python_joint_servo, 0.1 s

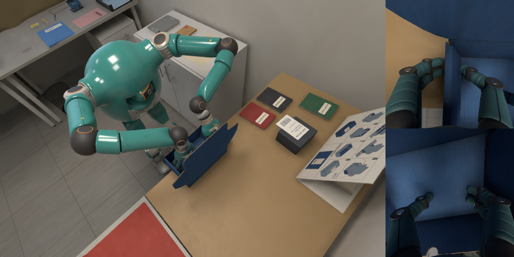R joints 131 44 -107 90 -70 66 -16, 532 -53 819, 0 0 -100, -14 -99 0, 63, tips 0 -41 146, 12 39 147, -12 39 147. L joints 112 58 -86 111 -123 73 -4, 588 106 829, 53 0 -85, -1 -100 -1, 30, tips 0 26 144, 12 -20 145, -12 -20 145. Torso joints 371. Base. Camera 909 -208 1678, -48 28 -83, 67 73 -14
right.servo_j([2.290, 0.775, -1.862, 1.572, -1.230, 1.158, -0.281])
right.gripper.move(0.063)
right.move_thumb(0.000, -0.041, 0.146)
right.move_index(0.012, 0.039, 0.147)
right.move_middle(-0.012, 0.039, 0.147)
left.servo_j([1.950, 1.010, -1.494, 1.945, -2.142, 1.277, -0.069])
left.gripper.move(0.030)
left.move_thumb(0.000, 0.026, 0.144)
left.move_index(0.012, -0.020, 0.145)
left.move_middle(-0.012, -0.020, 0.145)
torso.move(0.371)
base.move(0.000, 0.000, 0.000)

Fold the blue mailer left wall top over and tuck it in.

right.servo_j([2.275, 0.781, -1.862, 1.576, -1.233, 1.137, -0.287])
right.move_middle(-0.012, 0.040, 0.147)
left.servo_j([1.954, 0.988, -1.504, 1.913, -2.124, 1.297, -0.084])
left.gripper.move(0.011)
left.move_thumb(0.000, 0.017, 0.142)
left.move_index(0.012, -0.017, 0.144)
left.move_middle(-0.012, -0.017, 0.144)
base.move(0.000, 0.000, 0.001)
